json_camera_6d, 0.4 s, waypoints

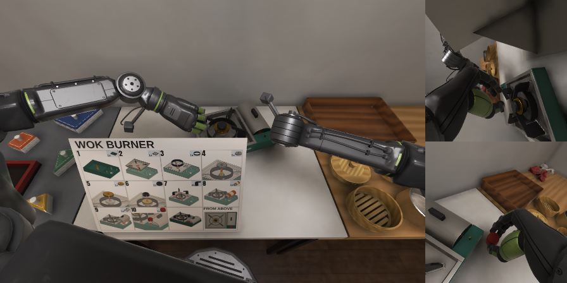R 228 -11 640, -14 33 93, 90 -36 26, 20, tips 15 28 124, 24 64 126, 6 62 125, -10 42 56, -22 42 51. L -41 -57 598, 51 4 86, -70 -56 44, 16, tips 15 -31 124, 23 -63 125, 6 -62 125, -10 -41 66, -21 -39 60. Base. Head 15 53. Camera 612, 0 -60 -80
{"right": {"position": [0.228, -0.011, 0.640], "rotation": [-0.420, -0.873, 0.248, 0.897, -0.358, 0.260], "gripper": 0.020, "thumb": [0.015, 0.028, 0.124], "index": [0.024, 0.064, 0.126], "middle": [0.006, 0.062, 0.125], "ring": [-0.010, 0.042, 0.056], "little": [-0.022, 0.042, 0.051]}, "left": {"position": [-0.041, -0.057, 0.598], "rotation": [-0.493, 0.830, 0.260, -0.703, -0.557, 0.443], "gripper": 0.016, "thumb": [0.015, -0.031, 0.124], "index": [0.023, -0.063, 0.125], "middle": [0.006, -0.062, 0.125], "ring": [-0.010, -0.041, 0.066], "little": [-0.021, -0.039, 0.060]}, "base": [0.000, 0.000, 0.000], "head": [0.264, 0.922]}

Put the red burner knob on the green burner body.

{"right": {"position": [0.196, -0.042, 0.675], "rotation": [-0.297, -0.915, 0.272, 0.950, -0.255, 0.179], "gripper": 0.005, "thumb": [0.020, 0.065, 0.108], "index": [0.020, 0.042, 0.117], "middle": [0.005, 0.044, 0.116], "ring": [-0.010, 0.044, 0.056], "little": [-0.022, 0.042, 0.051]}, "left": {"position": [-0.042, -0.057, 0.599], "rotation": [-0.493, 0.830, 0.260, -0.703, -0.557, 0.443], "gripper": 0.016, "thumb": [0.015, -0.031, 0.125], "index": [0.023, -0.064, 0.125], "middle": [0.006, -0.062, 0.125], "ring": [-0.010, -0.041, 0.065], "little": [-0.021, -0.039, 0.059]}, "base": [0.000, 0.000, -0.001], "head": [0.264, 0.921]}
